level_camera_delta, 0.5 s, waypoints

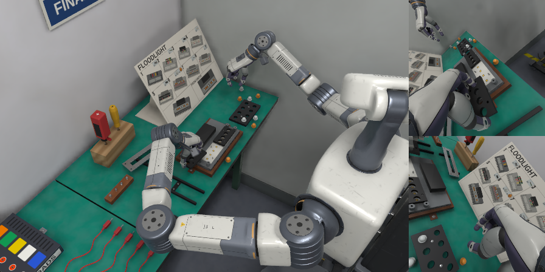R 135 925 1196, 0 100 0, -100 0 -7, 14, tips 15 27 125, 16 67 125, 6 43 74, -10 40 66, -22 39 60. L -43 988 839, 1 100 1, -61 1 -80, 49, tips 15 -2 124, 15 -88 125, 6 -44 68, -10 -41 60, -22 -40 54. Base. Camera 1068, 0 72 69, 100 0 0

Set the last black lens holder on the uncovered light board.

R500500500500500500499t500500500i500500500m500500500r500500500l500500499 L568516551500488500485t500494500i500505500m500500499r500500500l500500500
